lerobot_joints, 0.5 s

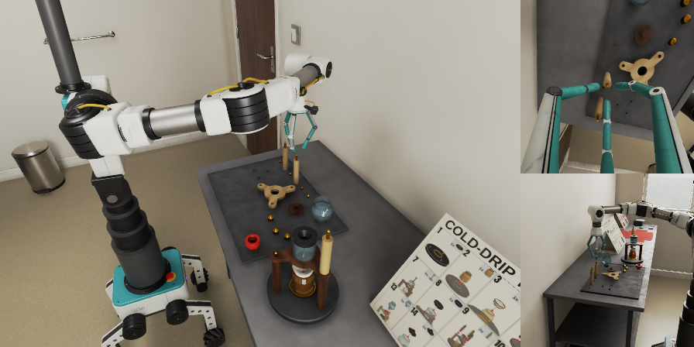R joints 104 26 -99 67 -81 89 54, 658 -94 928, 0 0 -100, -97 24 0, 34, tips 0 -24 200, 21 11 199, -21 11 199. Torso joints 287. Base. Camera 230 -982 1497, 25 78 -57, 94 -34 -5
{"j1.pos": 103.9, "j2.pos": 26.4, "j3.pos": -98.8, "j4.pos": 66.8, "j5.pos": -81.1, "j6.pos": 88.7, "j7.pos": 53.8, "grip.pos": 20, "thumb_x.pos": 0.0, "thumb_y.pos": -23.8, "thumb_z.pos": 199.6, "index_x.pos": 20.6, "index_y.pos": 11.4, "index_z.pos": 199.2, "middle_x.pos": -20.7, "middle_y.pos": 11.4, "middle_z.pos": 199.2, "t1.pos": 287.2, "forward.pos": 0.0, "left.pos": 0.0, "turn_left.pos": 0.0}

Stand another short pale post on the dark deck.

{"j1.pos": 103.3, "j2.pos": 26.6, "j3.pos": -99.0, "j4.pos": 67.2, "j5.pos": -81.5, "j6.pos": 87.9, "j7.pos": 54.0, "grip.pos": 20, "thumb_x.pos": 0.0, "thumb_y.pos": -24.1, "thumb_z.pos": 199.6, "index_x.pos": 21.0, "index_y.pos": 11.5, "index_z.pos": 199.3, "middle_x.pos": -21.0, "middle_y.pos": 11.5, "middle_z.pos": 199.3, "t1.pos": 287.2, "forward.pos": 0.0, "left.pos": 0.1, "turn_left.pos": 0.0}
